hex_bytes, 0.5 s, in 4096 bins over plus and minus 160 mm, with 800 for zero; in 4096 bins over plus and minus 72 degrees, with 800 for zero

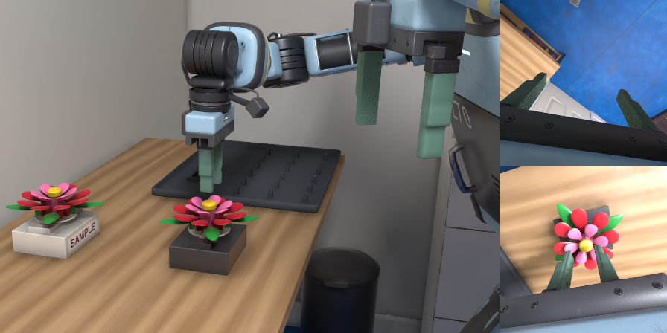R -58 334 956, 0 100 0, -25 0 -97, 34. L 139 140 561, -1 100 0, 27 0 -96, 110. Base. Camera 470, 1 31 95, 100 -2 0

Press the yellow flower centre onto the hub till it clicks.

9865234B07FA8018008C0800800800800800800000800800800
